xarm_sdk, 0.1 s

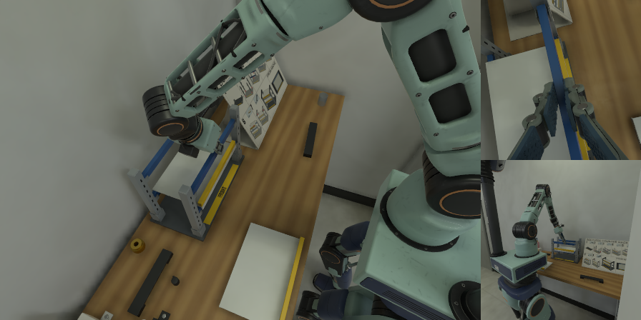R 522 28 1022, 7 -49 -87, -99 -15 0, 11. Base. Camera 216 395 1564, 33 -53 -79, -87 -50 -3
arm.set_servo_cartesian([521.7, 27.7, 1021.7, 179.7, -29.6, -81.3])
arm.set_gripper_position(69)
base.move(0.0, 0.0, 0.0)

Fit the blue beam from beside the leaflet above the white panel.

arm.set_servo_cartesian([521.7, 27.7, 1017.7, 179.6, -29.5, -81.3])
arm.set_gripper_position(2)
base.move(-0.2, 0.1, 0.0)
